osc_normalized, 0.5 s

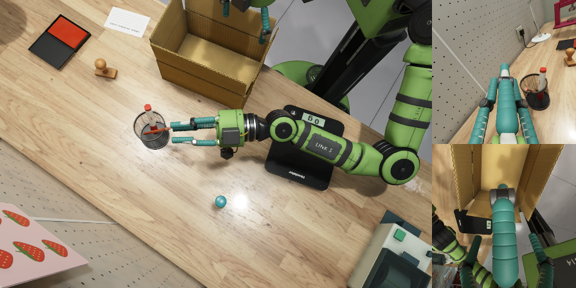R 410 52 280, 0 0 -100, 0 -100 0, 102. L 639 218 205, 96 -28 -2, -27 -96 8, 26. Camera 633 440 897, -9 -23 -97, -95 32 1

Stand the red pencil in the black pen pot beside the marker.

[0.000, 0.000, 0.000, 0.000, 0.000, 0.000, -1.00, -0.073, 0.091, 0.184, 0.000, 0.000, 0.000, 0.49]
